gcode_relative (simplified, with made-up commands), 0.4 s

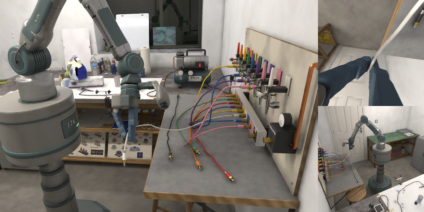R 516 -267 976, 5 -53 -85, 99 -9 11, 2. Base. Camera 715 -916 1363, -14 91 -38, 99 13 -4

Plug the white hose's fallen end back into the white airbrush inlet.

G91 G1 X-1.0 Y0.0 Z0.4 A0.0 B0.0 C0.0 S0.2
M100 (base) 38.0 0.1 0.0
